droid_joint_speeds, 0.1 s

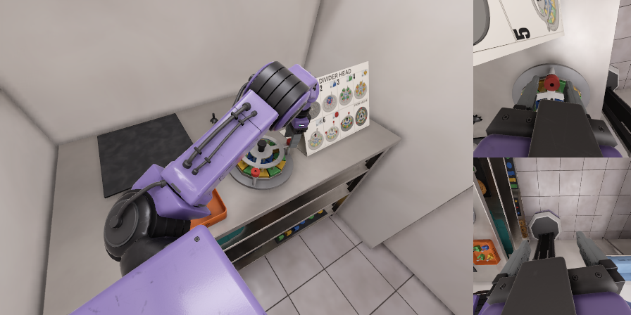R joints 151 45 65 107 -2 -123 99, 389 -170 385, 0 0 -100, 0 -100 0, 94. L joints 119 0 -25 63 45 -72 -36, 619 379 102, 0 0 -100, -52 -86 0, 51. Torso joints 734. Base. Head 52 48. Camera 99 62 628, 41 53 -74, 79 -62 0

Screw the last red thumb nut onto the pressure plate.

[0.00, 0.00, 0.00, 0.00, 0.00, 0.00, 0.00, 0.00, 0.60, -0.14, -0.01, 0.55, -0.05, -0.11, 0.00, 0.32, 0.000, 0.000, 0.000, 0.00, 0.00, 0.00]
